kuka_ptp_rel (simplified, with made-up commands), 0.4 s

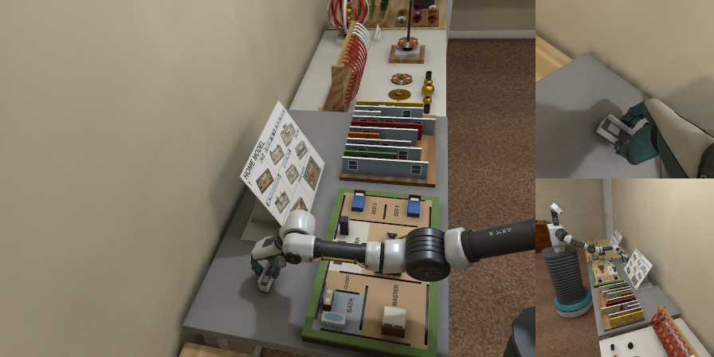R joints 54 16 39 4 -55 9, 678 -425 34, 0 0 -100, 94 -34 0, 19, tips 15 29 124, 23 63 125, 6 63 125, -10 41 63, -21 39 58. Torso joints 331. Base. Camera 539 447 1078, 9 -78 -62, -99 -2 -12

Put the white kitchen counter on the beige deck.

PTP_REL {A1 -8.68, A2 3.90, A3 20.29, A4 4.77, A5 -11.94, A6 0.20}
GRIP(3.8)
SET_index({index_x 0.1, index_y -1.3, index_z -0.3})
SET_middle({middle_x 0.0, middle_y -1.2, middle_z -0.4})
SET_ring({ring_x 0.1, ring_y -0.1, ring_z -4.4})
SET_little({little_x -0.3, little_y 0.1, little_z -2.6})
